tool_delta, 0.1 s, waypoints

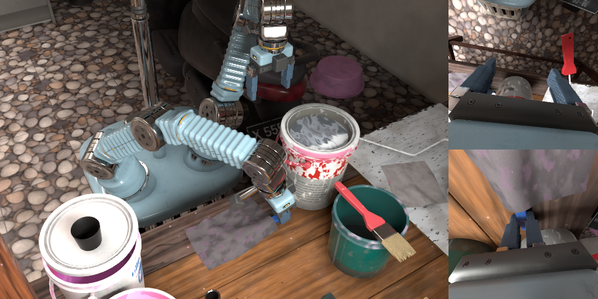R 133 882 687, 24 96 13, -48 0 87, 15. L 111 707 961, 0 100 0, 87 0 49, 94. Camera 898, 0 69 72, 100 1 0

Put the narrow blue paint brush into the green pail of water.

R499498498500499500493 L500499500500500500500
